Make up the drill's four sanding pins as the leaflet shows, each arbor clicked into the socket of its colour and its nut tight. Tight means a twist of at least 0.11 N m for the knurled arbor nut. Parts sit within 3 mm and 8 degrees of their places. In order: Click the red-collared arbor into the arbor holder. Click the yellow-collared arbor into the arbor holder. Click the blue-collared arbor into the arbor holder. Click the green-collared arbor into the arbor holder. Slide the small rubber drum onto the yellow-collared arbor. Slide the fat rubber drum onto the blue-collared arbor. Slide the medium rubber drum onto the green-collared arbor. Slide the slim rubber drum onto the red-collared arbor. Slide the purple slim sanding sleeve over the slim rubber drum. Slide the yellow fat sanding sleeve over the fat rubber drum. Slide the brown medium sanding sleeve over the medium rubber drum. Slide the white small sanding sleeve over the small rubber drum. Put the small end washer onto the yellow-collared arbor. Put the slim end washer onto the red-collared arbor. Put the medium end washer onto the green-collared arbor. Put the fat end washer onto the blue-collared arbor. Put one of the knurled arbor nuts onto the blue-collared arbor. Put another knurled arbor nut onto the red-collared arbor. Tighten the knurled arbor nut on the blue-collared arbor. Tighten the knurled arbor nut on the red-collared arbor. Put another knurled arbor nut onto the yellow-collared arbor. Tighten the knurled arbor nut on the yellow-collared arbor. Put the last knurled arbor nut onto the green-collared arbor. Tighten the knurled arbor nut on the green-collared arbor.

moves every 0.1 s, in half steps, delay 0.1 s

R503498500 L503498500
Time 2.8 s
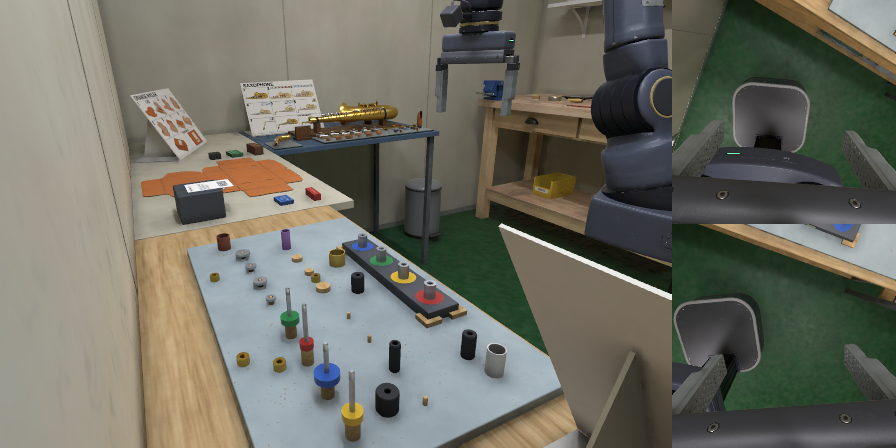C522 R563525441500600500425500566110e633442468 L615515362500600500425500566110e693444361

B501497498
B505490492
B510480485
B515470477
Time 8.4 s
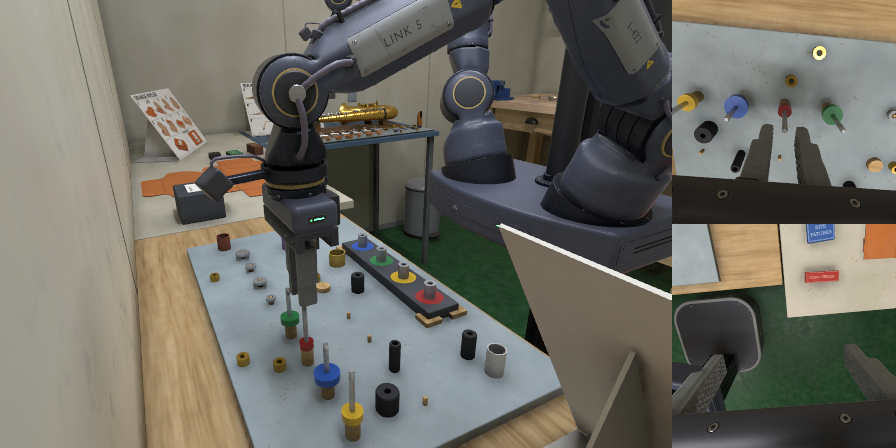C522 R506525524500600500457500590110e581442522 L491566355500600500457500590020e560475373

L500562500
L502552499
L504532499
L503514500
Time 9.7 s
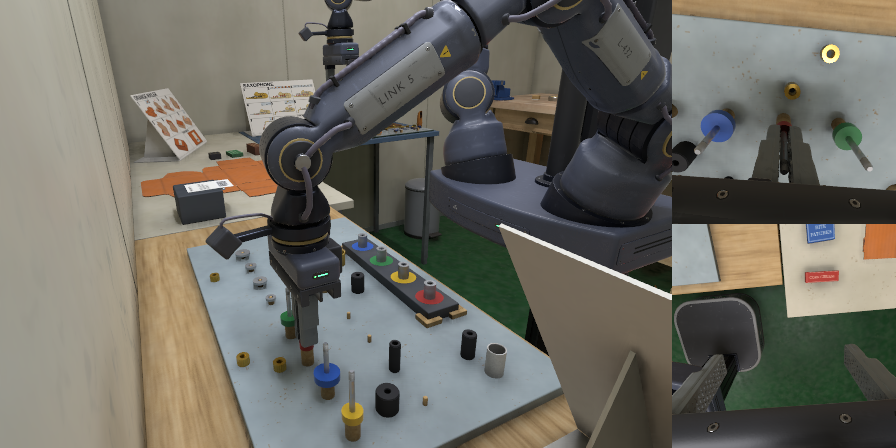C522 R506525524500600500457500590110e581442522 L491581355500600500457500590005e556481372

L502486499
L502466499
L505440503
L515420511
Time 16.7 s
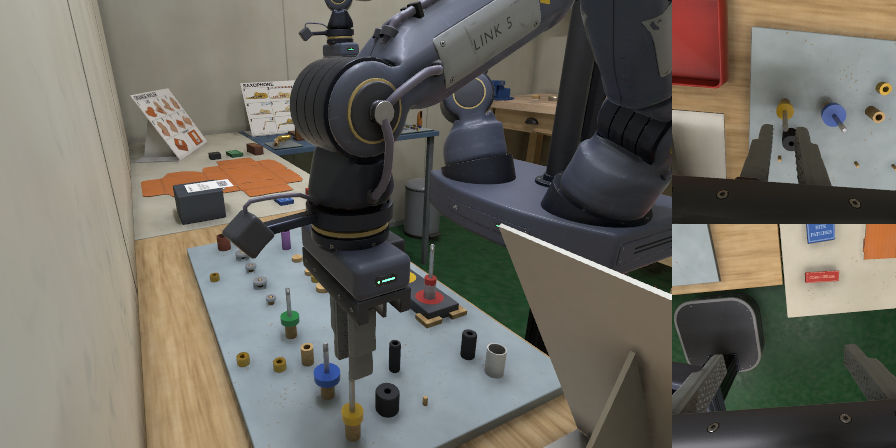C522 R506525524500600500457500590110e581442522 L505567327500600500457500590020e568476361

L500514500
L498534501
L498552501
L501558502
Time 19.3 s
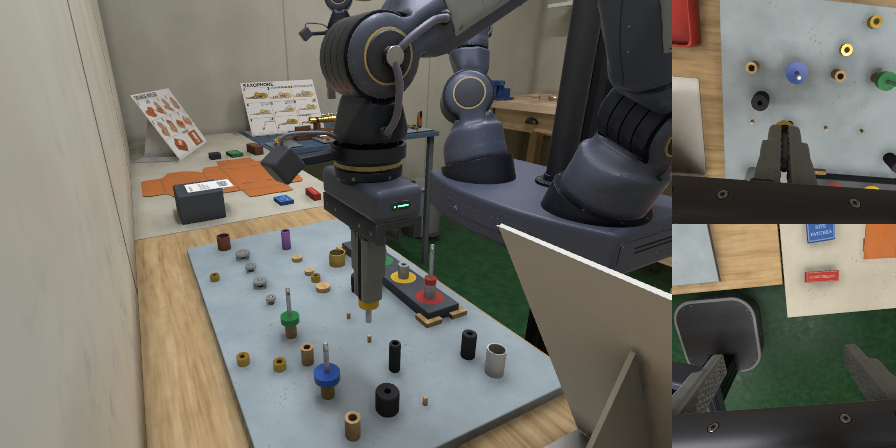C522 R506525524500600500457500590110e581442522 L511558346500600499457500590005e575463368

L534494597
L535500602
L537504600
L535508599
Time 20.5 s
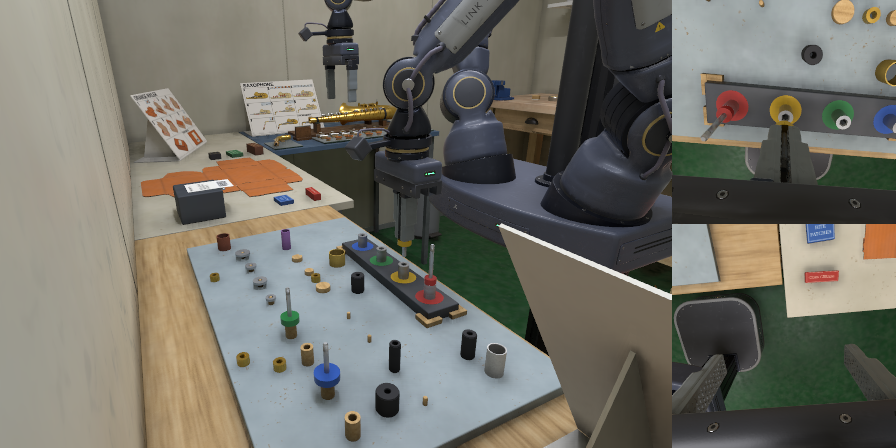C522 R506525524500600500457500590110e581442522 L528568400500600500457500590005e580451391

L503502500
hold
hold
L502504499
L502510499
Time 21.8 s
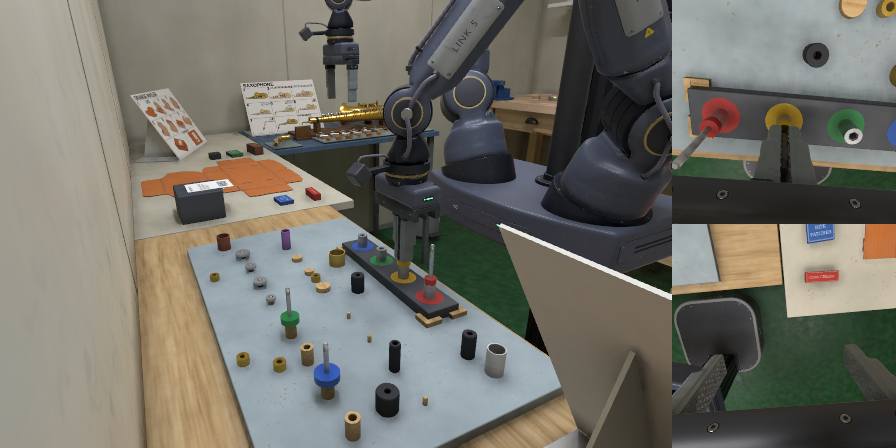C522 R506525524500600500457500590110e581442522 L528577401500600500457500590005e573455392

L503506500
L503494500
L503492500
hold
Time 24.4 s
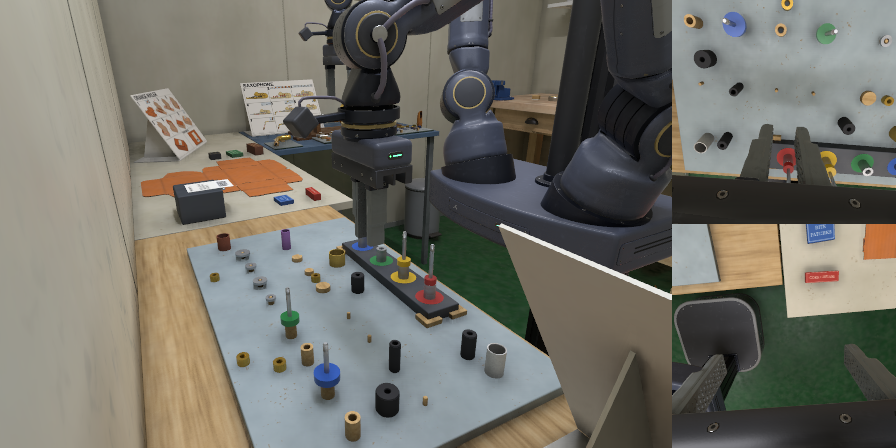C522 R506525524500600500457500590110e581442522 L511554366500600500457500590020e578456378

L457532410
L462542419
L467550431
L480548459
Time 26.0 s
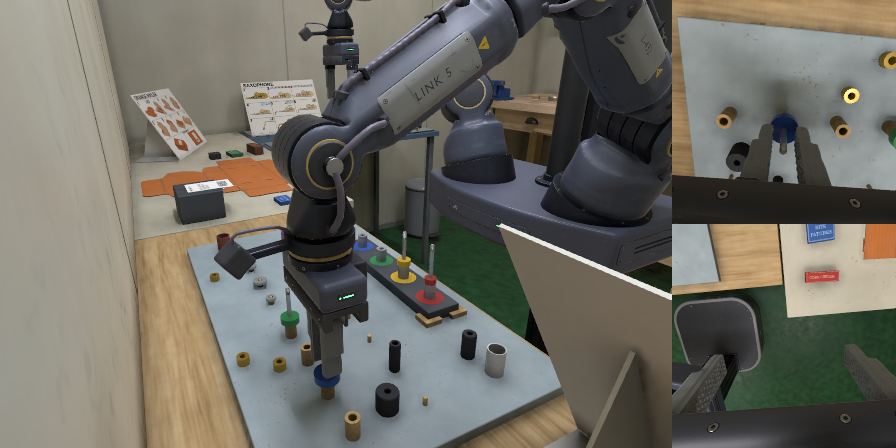C522 R506525524500600500457500590110e581442522 L498579341500600500457500590020e560480366

hold
hold
hold
L502498499501500502480
hold
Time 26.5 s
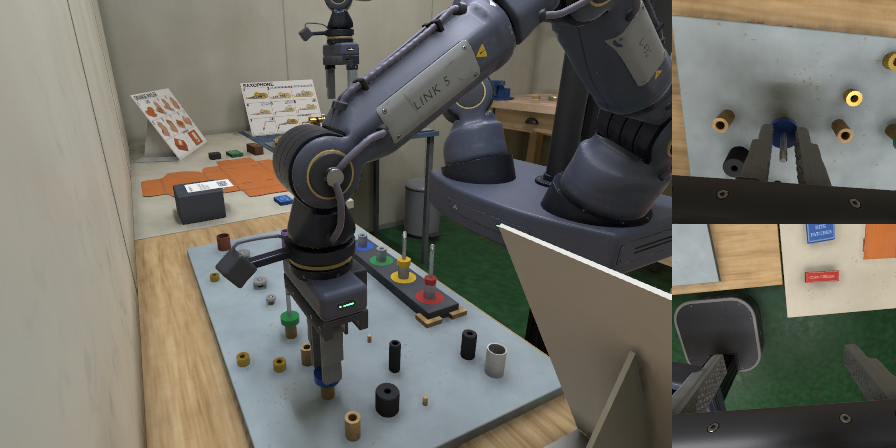C522 R506525524500600500457500590110e581442522 L498581341500600500457500590020e560481365

L503498500500500500500
hold
hold
hold
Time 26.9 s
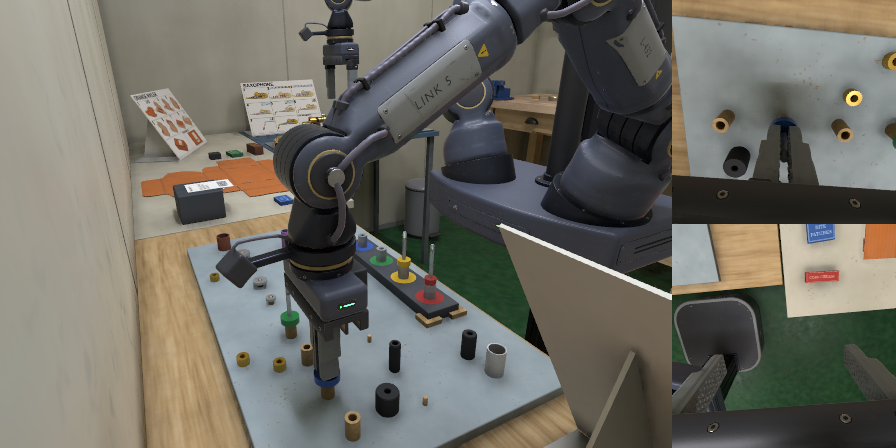C522 R506525524500600500457500590110e581442522 L498581341500600500457500590005e560481365

L500486500
L500464500
L502446506
L505434515
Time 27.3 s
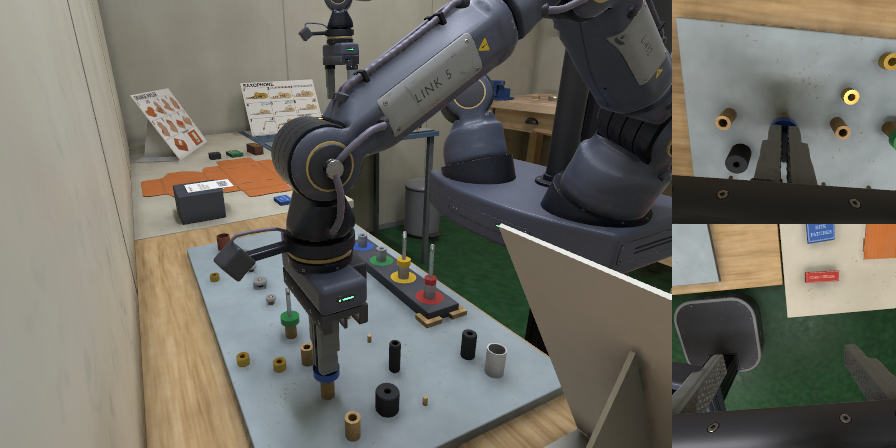C522 R506525524500600500457500590110e581442522 L498578341500600500457500590005e561480366

L510436536
L515448566
L518458588
L520468599
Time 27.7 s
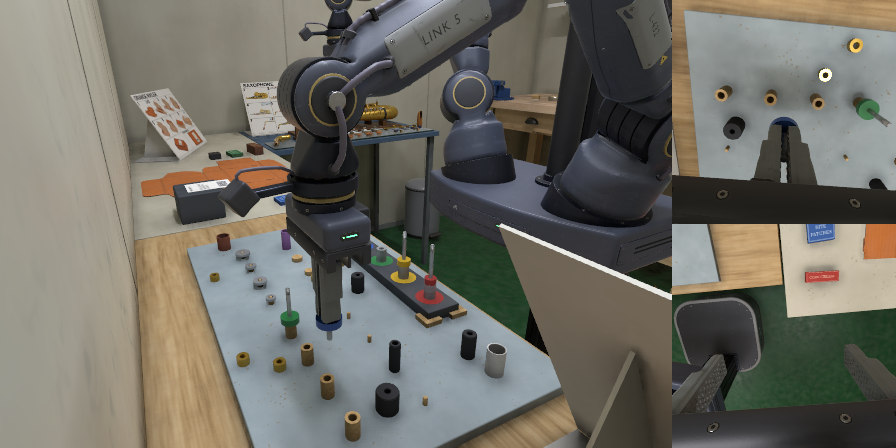C522 R506525524500600500457500590110e581442522 L499565349499600500457500590005e566470370

L520476602
L519482605
L521484606
L521488604
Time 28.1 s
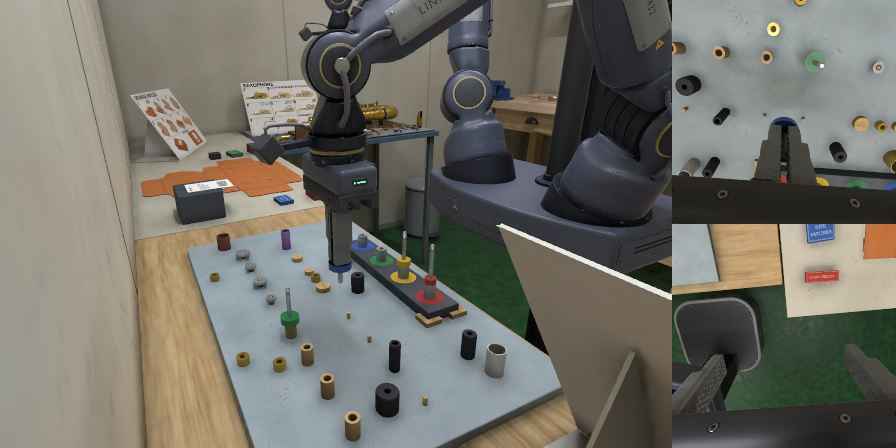C522 R506525524500600500457500590110e581442522 L503560371499600500457500590005e570461380

L522492605
L521494606
L519496605
L521500604
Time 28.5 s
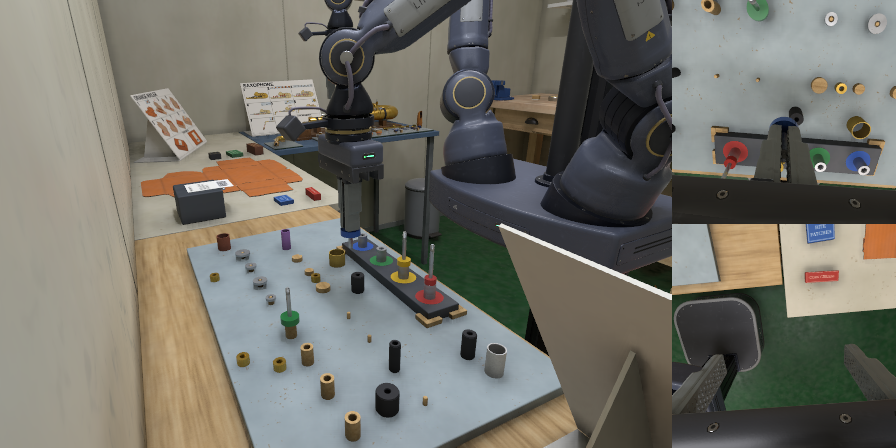C522 R506525524500600500457500590110e581442522 L507558394499600500457500590005e572456390

L522506605
L521512604
L521520601
L519526589
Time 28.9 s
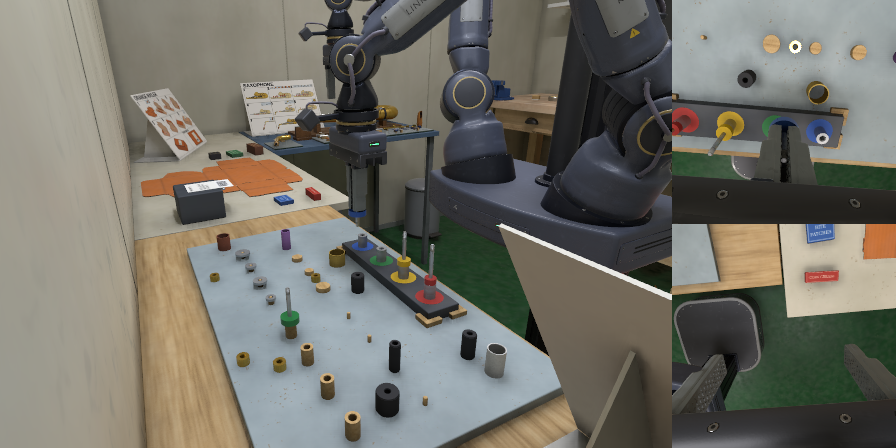C522 R506525524500600500457500590110e581442522 L511560417500600500457500590005e572454401

L515534569
L509538537
L505530515
L504514502
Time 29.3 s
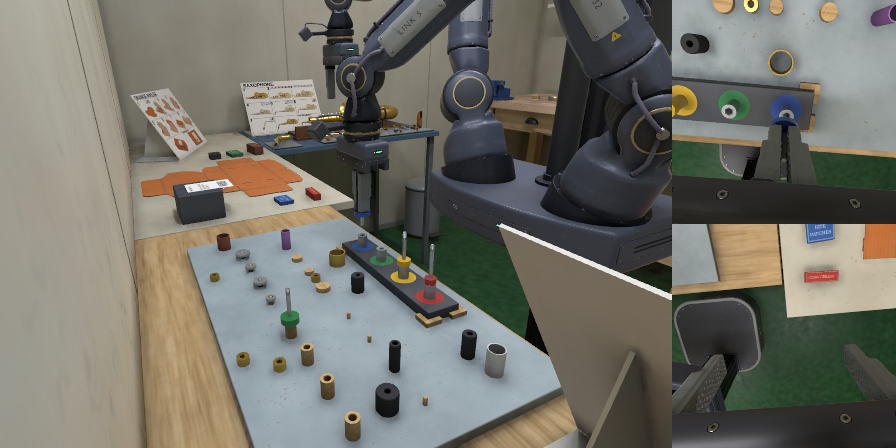C522 R506525524500600500457500590110e581442522 L513567432500600500457500590005e568457410

hold
hold
hold
L500504497
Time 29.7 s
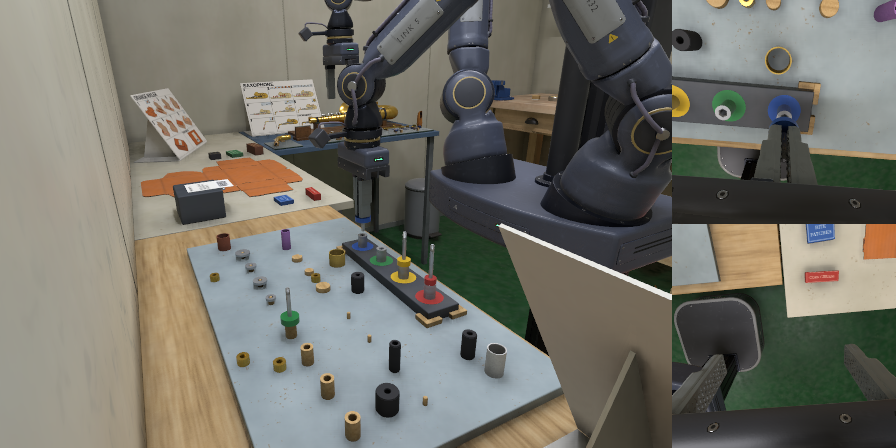C522 R506525524500600500457500590110e581442522 L514569432500600500457500590005e568458410

L499510498
L502514499
L503516500
L503522497
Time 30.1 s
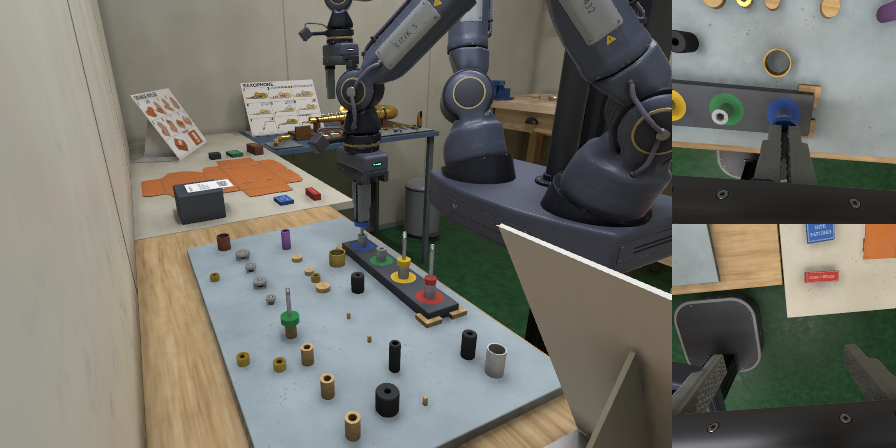C522 R506525524500600500457500590110e581442522 L513571432500600500457500590005e566459410

L502530499
L502530499
L502526499
L502520499
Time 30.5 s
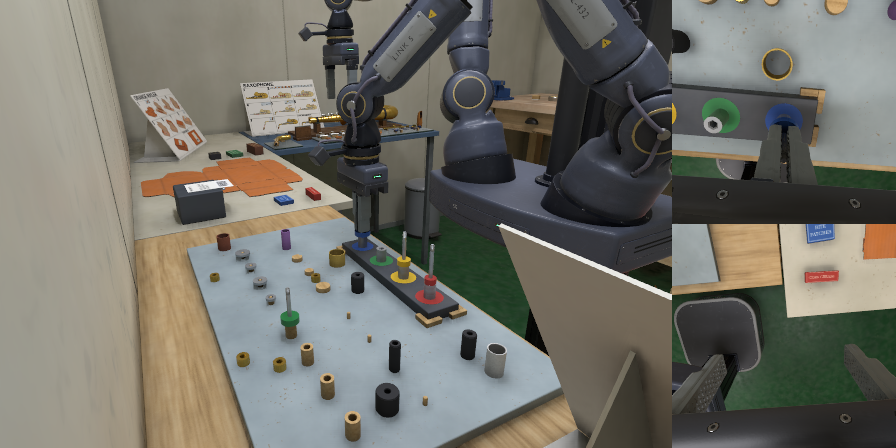C522 R506525524500600500457500590110e581442522 L513576432500600500457500590005e564461411

L503516500
L502504499
L502494499
L502492499
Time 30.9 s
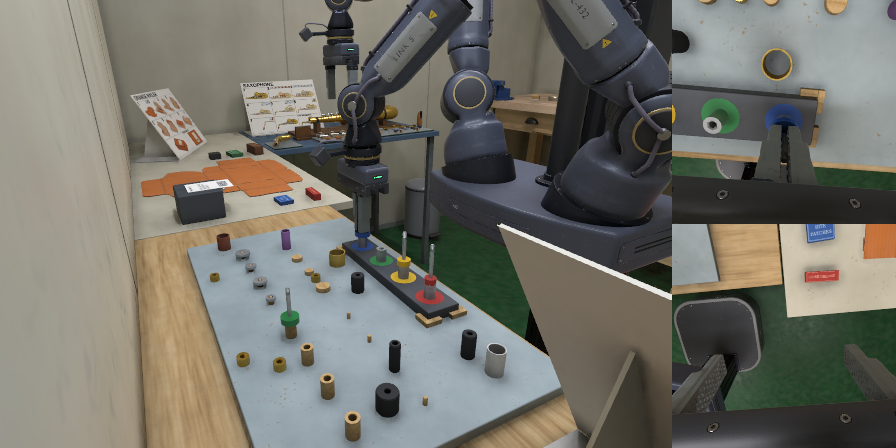C522 R506525524500600500457500590110e581442522 L513577432499600500457500590005e564461412

hold
L502490499
hold
R504498499500500500460 L502492499500500500526
R504498499500500500460
R504498499500500500460
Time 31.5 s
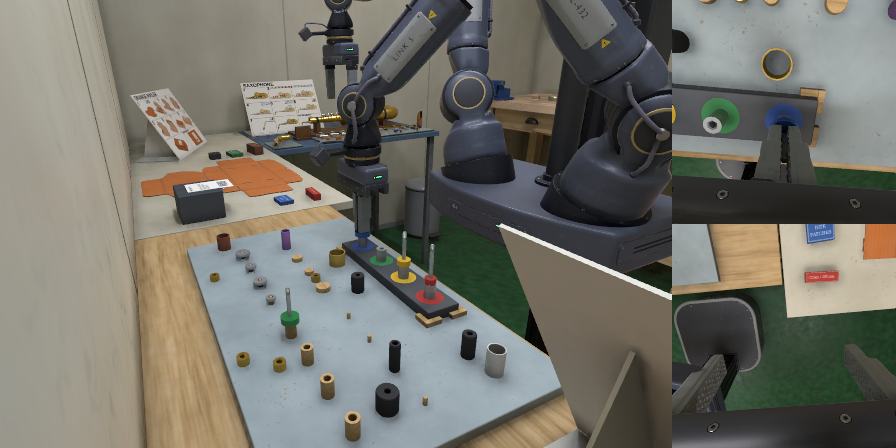C522 R506525524500600500457500590110e581442522 L513577432499600500457500590005e564461412

hold
R503500500500500500460
R502500499500500500460
R502498499500500500460
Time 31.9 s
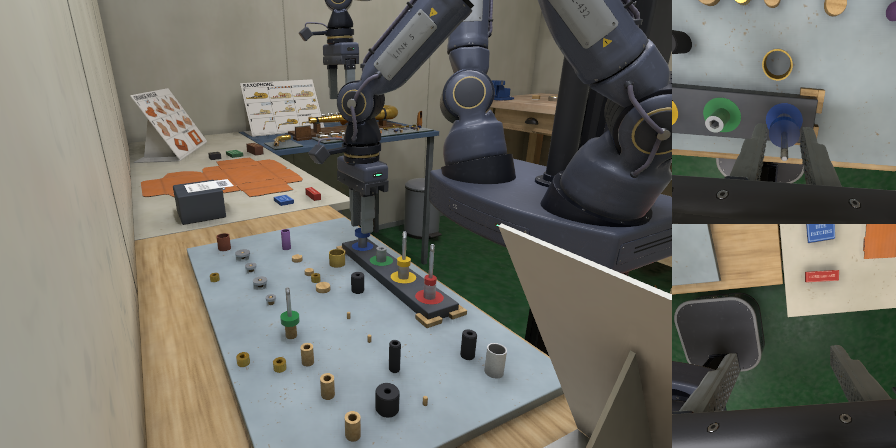C522 R506525524500600500457500590077e581442522 L513576432499600500457500590031e564461411

R502498499501500502460
R503498500501500502463
hold
hold
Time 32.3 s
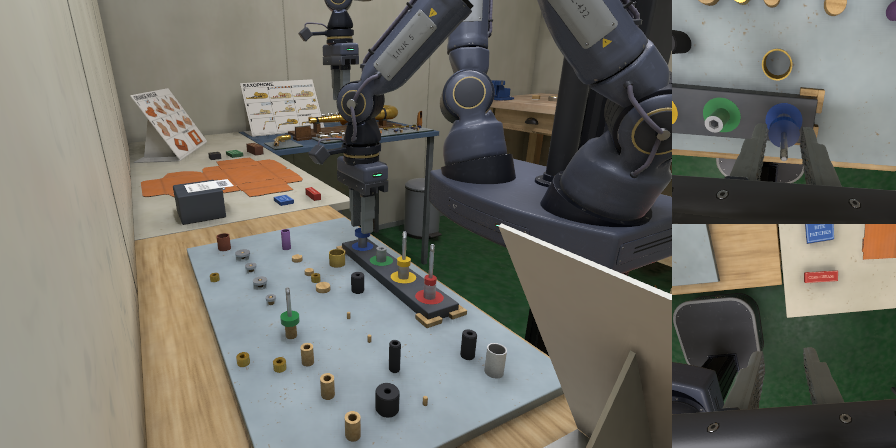C522 R506525524500600500457500590029e581442522 L513576432500600500457500590031e564461411

hold
R502496496 L503494500500502500500
R500486482 L502474499500508500500
R499476462 L503450497500516500500
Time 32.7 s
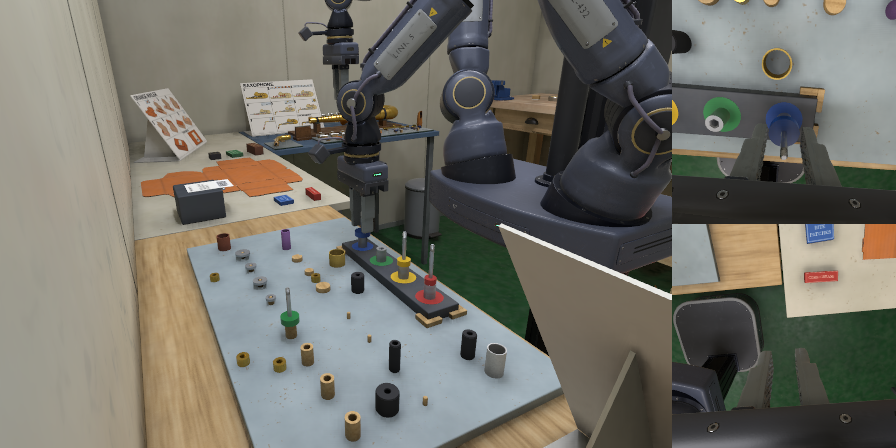C522 R506524523500600500457500590021e581442522 L513575432500600500458500591031e564461411

R495480433 L508428485500518500500
R490492408 L515420468500518500500
R487504393 L524430439500518500500
R487510387 L533446413500518500500
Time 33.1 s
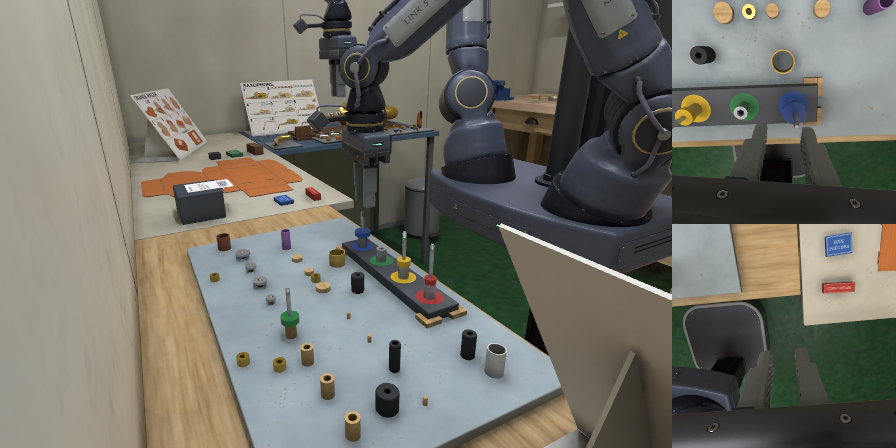C522 R504522508500600501457499590021e579443523 L515560428499600500471500596031e572455406

R488514389 L538466401502518499500
R487518390 L541480398500518500500
R485520388 L543492394500520500500
R487522390 L542500392499520498500
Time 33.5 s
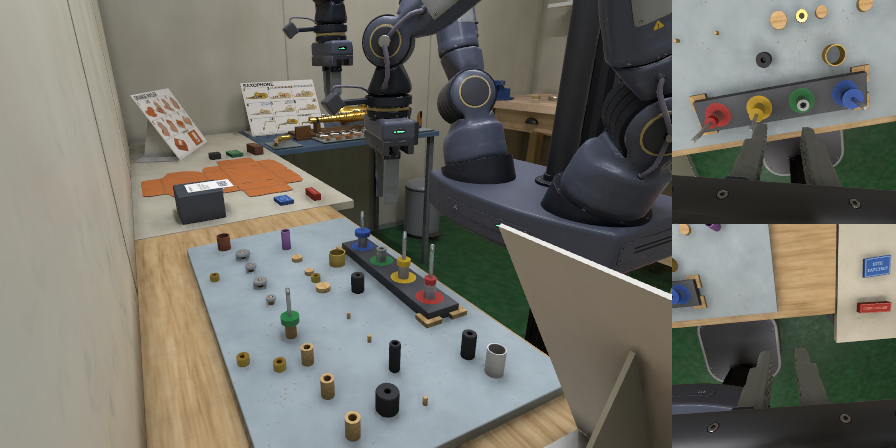C522 R500525484500600501457499590021e566444524 L523553406499600500484499599031e583449392

R488524389 L543508391499518498500
R487524390 L542514395500518500500
R487526390 L542522395500518500500
R487526390 L540530397500518500500
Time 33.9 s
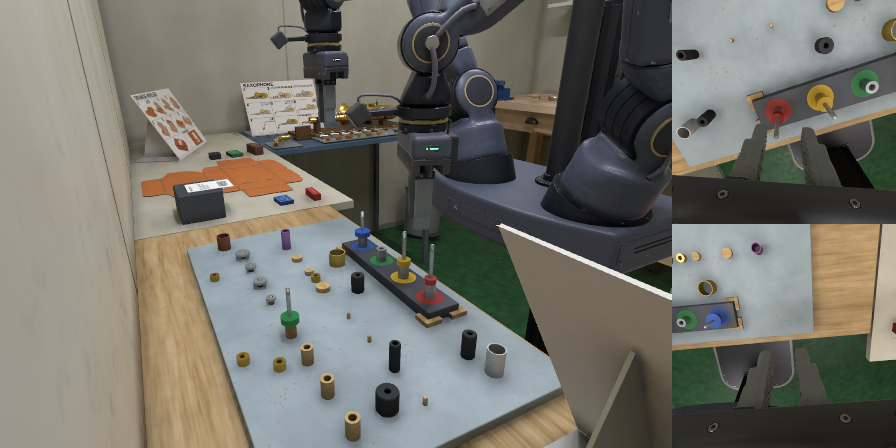C522 R497531460500600501457499590021e547448519 L532556383499600501498499600031e592448381

R487528393 L540540402499518498500
R487528393 L536548408497518500500
R485530394 L531562423498518501500
R485532394 L526570438500518500500
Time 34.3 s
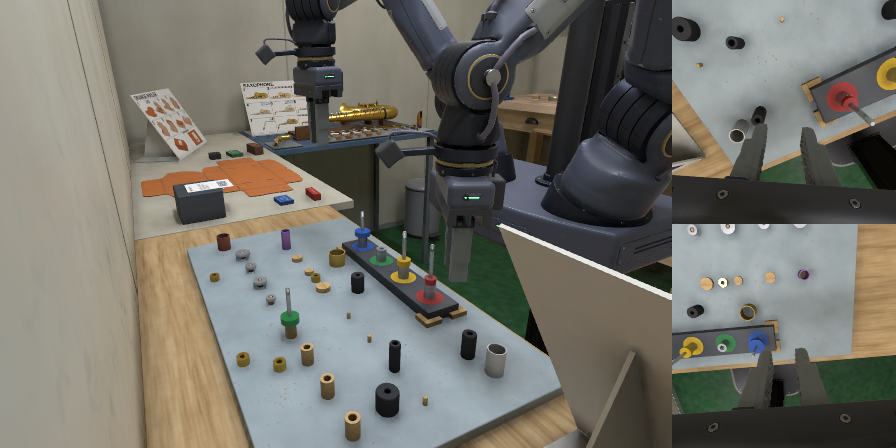C522 R494537436500600501457499590021e530454504 L540565363500600500512500599031e595451373

R485532394e448546415 L517564464500520500500
R487532393 L508550485498518501500
R486534395 L503526497498510501500
R485536397
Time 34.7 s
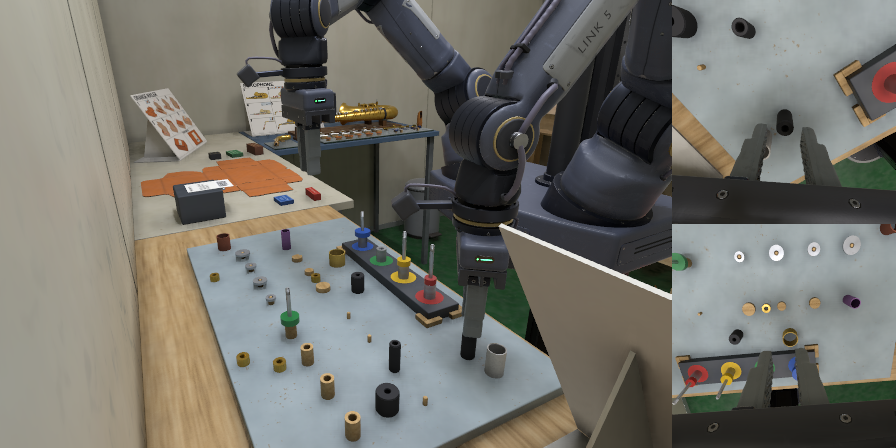C522 R491544413500600501458500591021e519463486 L542578356500600500525500597031e589456366

R485538397 L501498502
R486538398 L501498502500500500500
R486542398
R485544400
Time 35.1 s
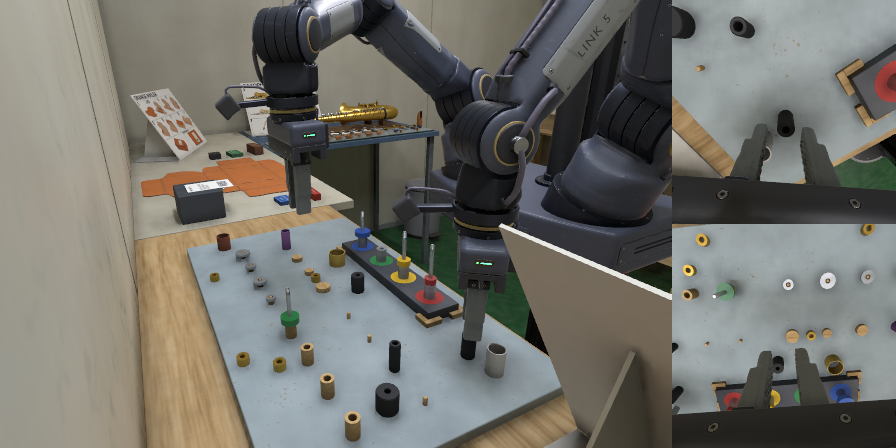C522 R488553390501600501458499591021e516476464 L542578356500600500525500597031e589457365

R486548407
R488552415
R491548447
R495542473
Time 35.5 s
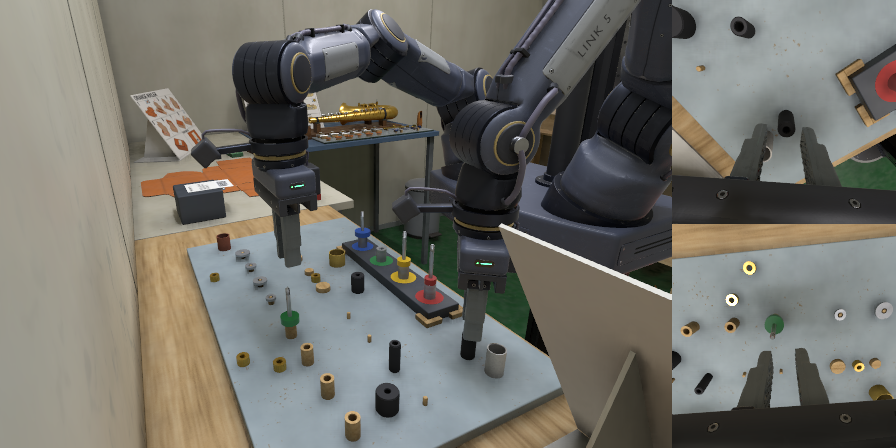C522 R486564371501600501458499591021e520496442 L542578355500600500525500597031e589457365

R495522494 L501498504
hold
hold
hold
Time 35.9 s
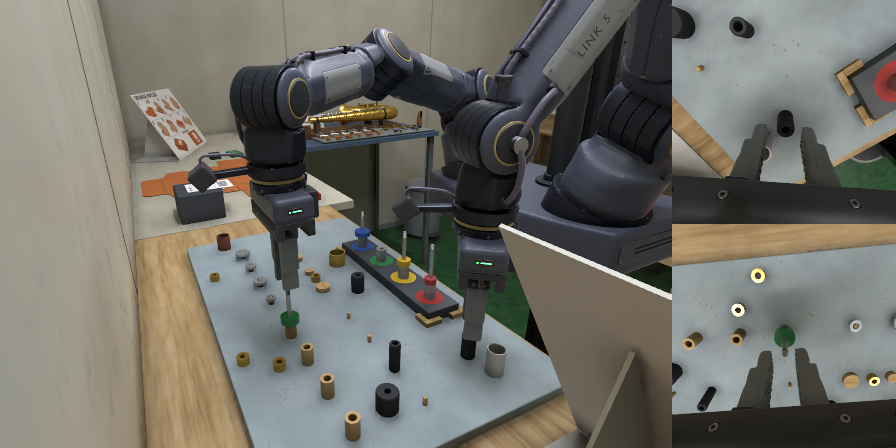C522 R485568369500600500458500591021e522503438 L542578356500600500525500597031e589457365

hold
hold
hold
R502496506 L500498503
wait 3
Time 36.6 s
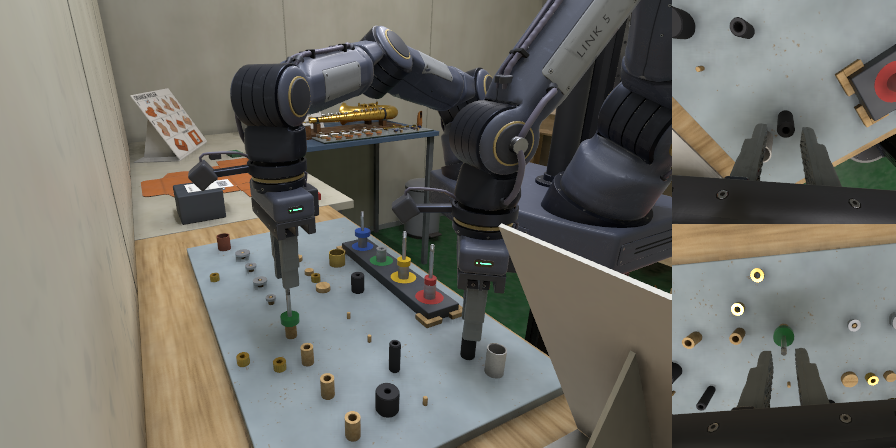C522 R485568369500600500457500590021e522502438 L542578356500600500525500597031e589457365

R503514503
R501530504
R501546504
R500554503
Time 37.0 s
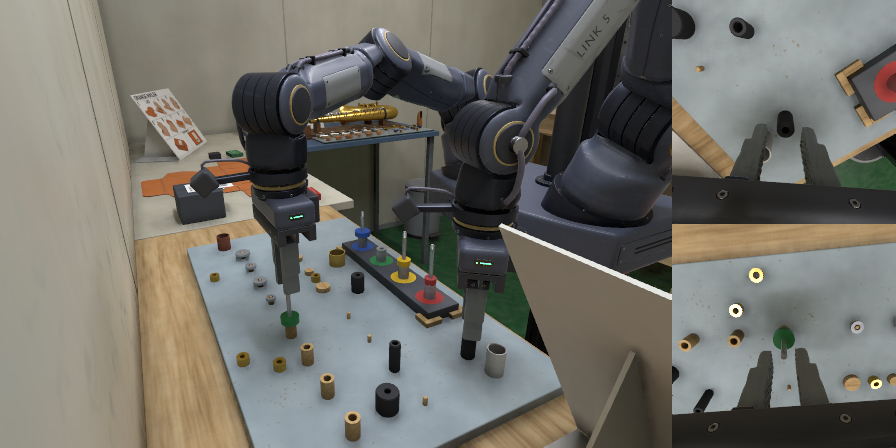C522 R485571369500600500457500590021e521503438 L542578356500600500525500597031e589457365

R500544503
R501528502
R503510503
hold
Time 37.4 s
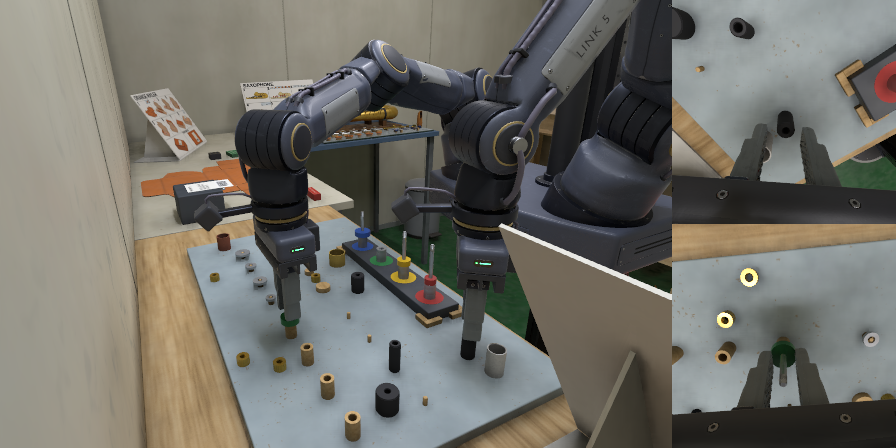C522 R485580369500600500457500591021e520508438 L542578356500600500525500597031e589457365

hold
hold
R501498502500498500480
hold
hold
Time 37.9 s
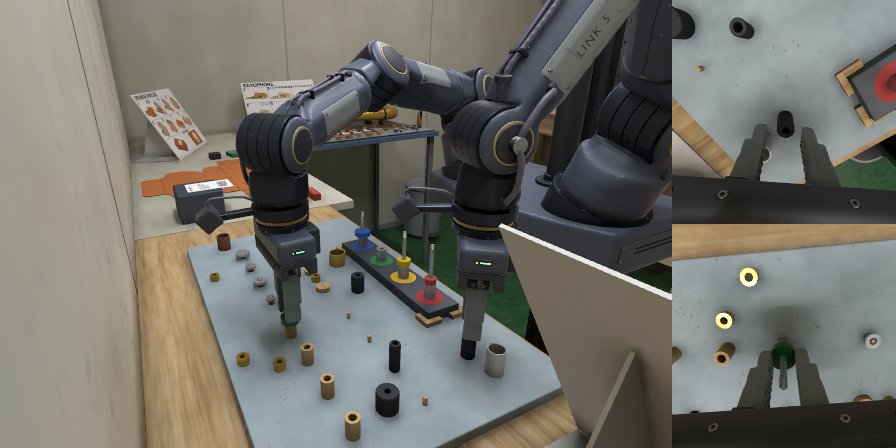C522 R485581369500600500457500590021e520508438 L542578356500600500525500597031e589457365

hold
hold
R501498504
hold
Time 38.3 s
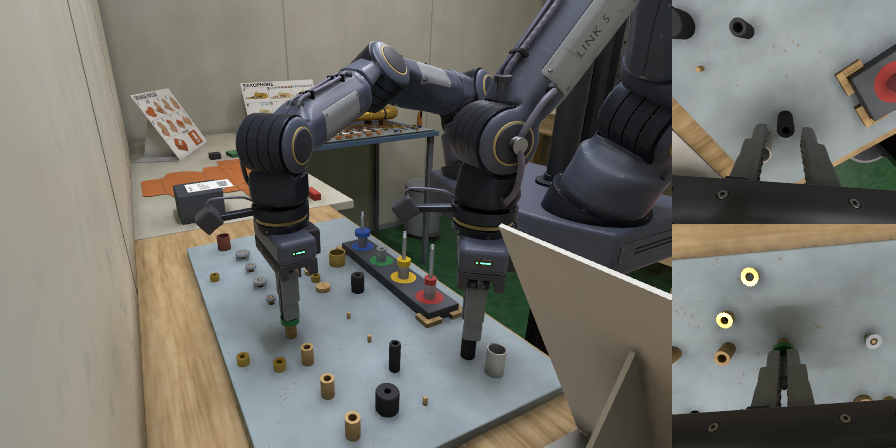C522 R485581369500600500457500590005e520508437 L542578356500600500525500597031e589457365

hold
R503486503
R503464503
R504442507
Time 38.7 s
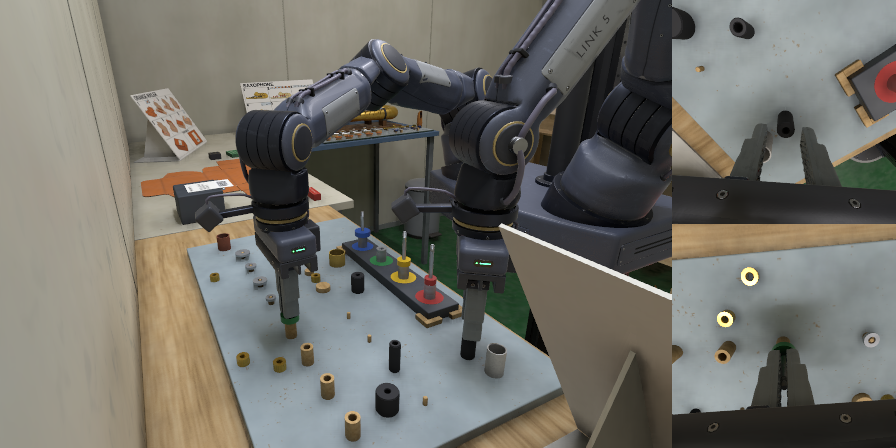C522 R485579369500600500457500590005e520507438 L542578356500600500525500597031e589457365

R510428515e496456522
R523434530
R537448552
R550462567
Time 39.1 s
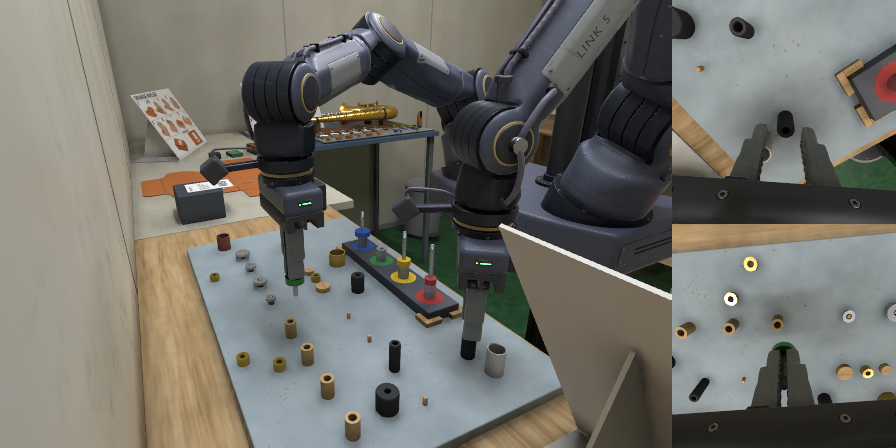C522 R488566373500600500457500590005e519497443 L542578356500600501525500597031e589457365

R559472581
R567482587
R570490590e501432581
R570496590
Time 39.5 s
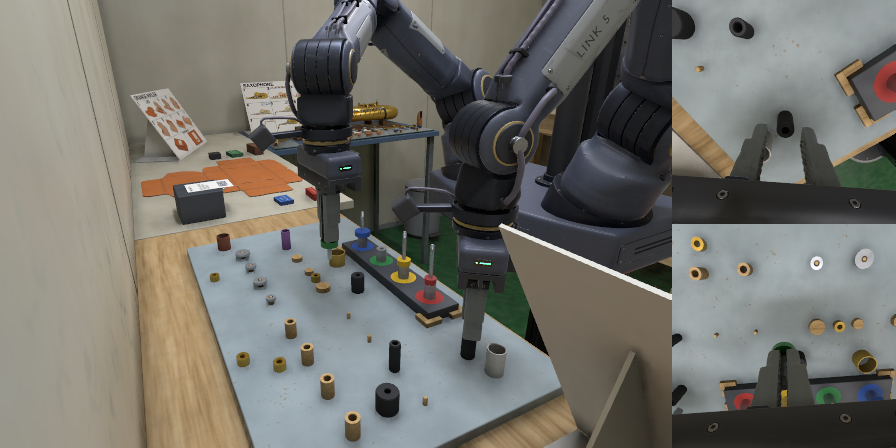C522 R501561390499600500457500590005e518477460 L542578356500600501525500597031e589457365

R567504590
R566510586
R561518580
R553526568
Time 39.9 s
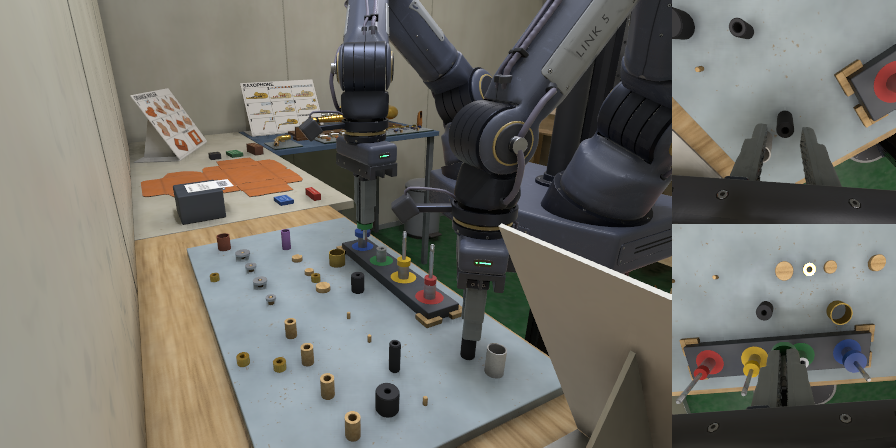C522 R515562409500600500457500590005e521465475 L542578356500600500525500597031e588457365

R534532545
R518530524
R508518509
hold
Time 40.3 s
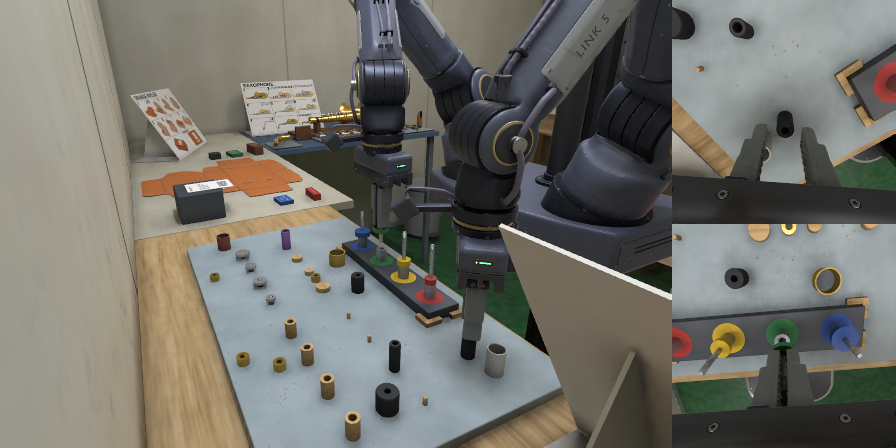C522 R521569417500600500457500590005e523462479 L542578356500600500525500597031e588457365

hold
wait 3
R500500500
hold
hold
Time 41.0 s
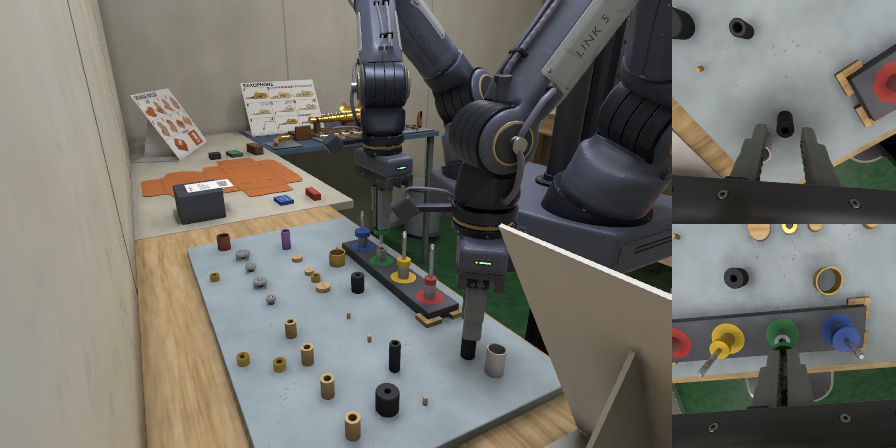C522 R521569417500600500457500590005e522462478 L542578356500600500525500597031e588457365

hold
R503504500 L501522504
R502510499 L501542504
R502514499 L501540502
R501516502 L501526502
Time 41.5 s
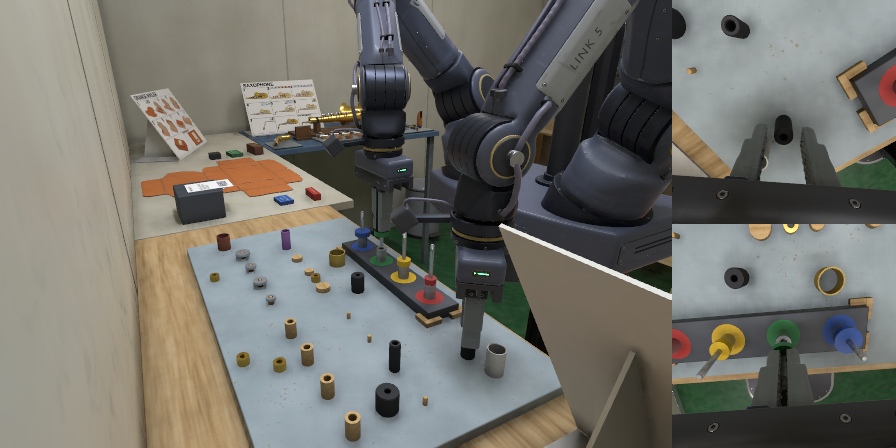C522 R521570416500600500457500590005e522463478 L542583356500600500525500597031e585459364

R501522502e488516495 L501512502
R501530502
R501532502
R501526502
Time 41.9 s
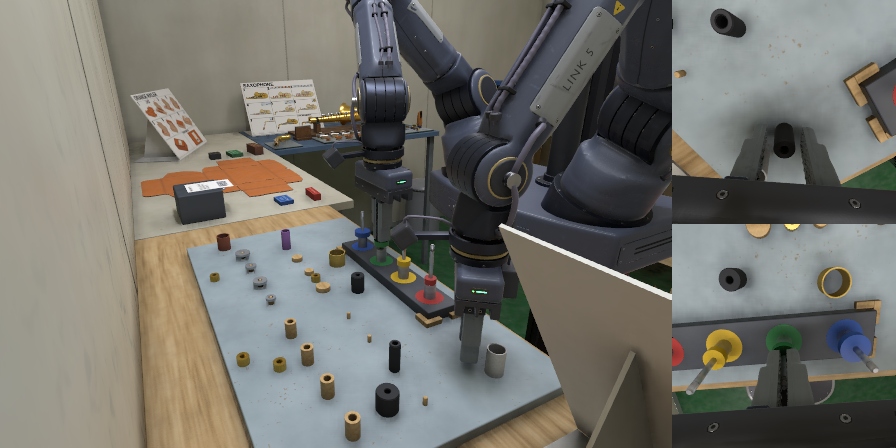C522 R521575416500600500457500590005e520466476 L542587356500600500525500597031e583461364

R501522502
R501518502
R501506502
R501494502
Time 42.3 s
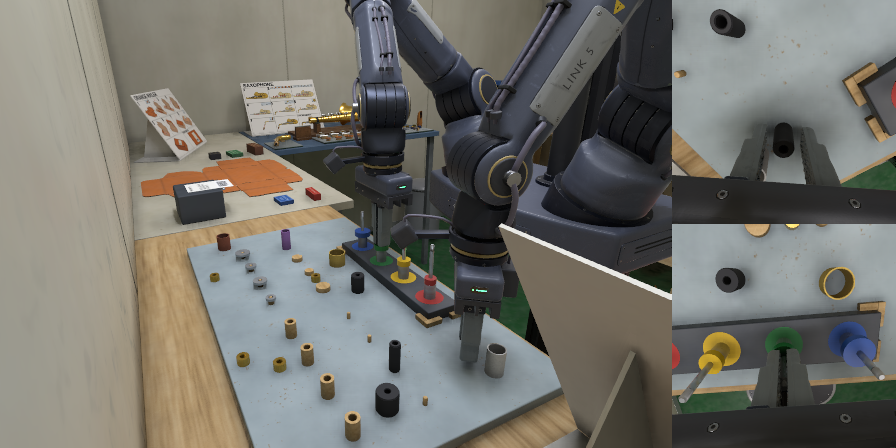C522 R521577416500600500457500590005e520466475 L542587356500600500525500597031e583461363

R501492502
L503496503
hold
hold
